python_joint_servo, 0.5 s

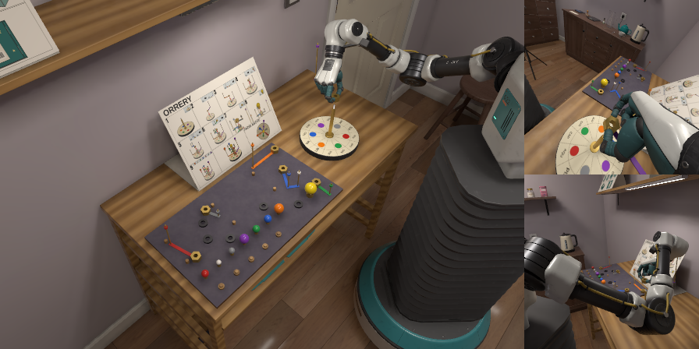R joints 31 45 99 87 -104 -24, 452 -326 999, -24 18 -96, 58 81 1, 13, tips 19 27 107, 19 65 108, 6 45 63, -10 43 56, -22 42 51. Torso joints 353. Base. Camera 729 823 1902, -2 -67 -75, -100 2 0
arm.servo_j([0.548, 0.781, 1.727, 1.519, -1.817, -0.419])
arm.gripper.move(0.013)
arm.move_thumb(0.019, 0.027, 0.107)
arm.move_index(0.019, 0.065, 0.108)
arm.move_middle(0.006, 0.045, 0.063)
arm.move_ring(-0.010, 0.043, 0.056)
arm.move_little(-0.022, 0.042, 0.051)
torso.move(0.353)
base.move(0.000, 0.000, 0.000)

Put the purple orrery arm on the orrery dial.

arm.servo_j([0.549, 0.780, 1.730, 1.517, -1.819, -0.417])
arm.gripper.move(0.000)
arm.move_thumb(0.021, 0.047, 0.097)
arm.move_index(0.021, 0.046, 0.097)
arm.move_middle(0.006, 0.044, 0.063)
base.move(-0.008, -0.015, 0.014)
